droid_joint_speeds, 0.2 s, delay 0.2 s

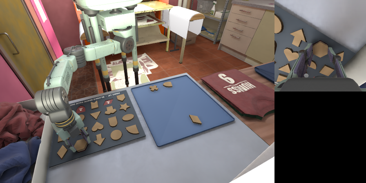R joints 72 98 -88 59 96 -96 -32, 707 -443 39, 0 0 -100, 33 -95 0, 46. Torso joints 595. Base. Camera 1099 -360 558, -68 34 -65, 49 87 -5

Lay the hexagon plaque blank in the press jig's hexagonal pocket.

[-0.01, -0.01, -0.01, -0.01, -0.01, 0.01, 0.00, 0.66, 0.000, 0.000, 0.000, 0.00]
